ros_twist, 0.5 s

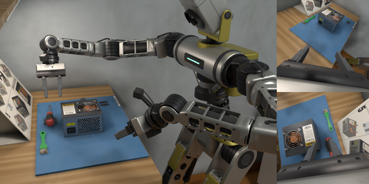R 574 -278 140, 9 49 -87, 98 -18 0, 43. L 405 107 147, 26 -72 -64, -94 -33 0, 88. Base. Camera 722 818 612, -40 -83 -40, -91 42 2

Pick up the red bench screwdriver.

right_twist: {linear: {x: 0.017, y: -0.140, z: -0.104}, angular: {x: -0.20, y: 0.03, z: 0.06}}
right_gripper: {position: 0.043}
left_twist: {linear: {x: 0.000, y: 0.000, z: 0.000}, angular: {x: 0.00, y: 0.00, z: 0.00}}
left_gripper: {position: 0.088}
cmd_vel: {linear: {x: 0.000, y: 0.000}, angular: {z: 0.000}}
